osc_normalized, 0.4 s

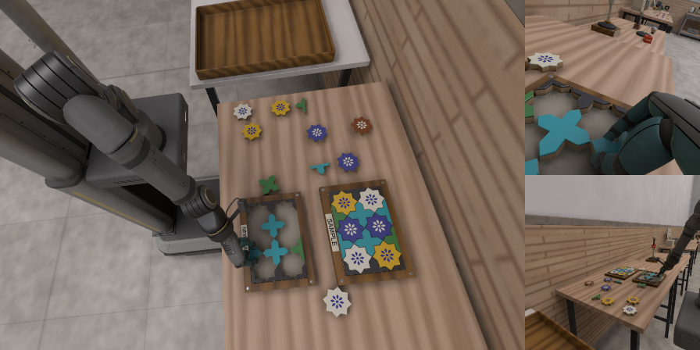R 375 -357 881, 51 1 -86, -3 -100 -3, 7, tips 13 25 104, 13 51 105, 6 38 53. Base. Camera 445 -450 1586, -4 41 -91, 99 -9 -8

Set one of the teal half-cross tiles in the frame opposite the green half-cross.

[0.004, -0.008, -0.020, -0.036, -0.035, 0.014, 0.82, -0.012, -0.117, 0.037, -0.019, 0.113, 0.044, 0.000, 0.000, 0.000, 0.000, 0.000, 0.000]
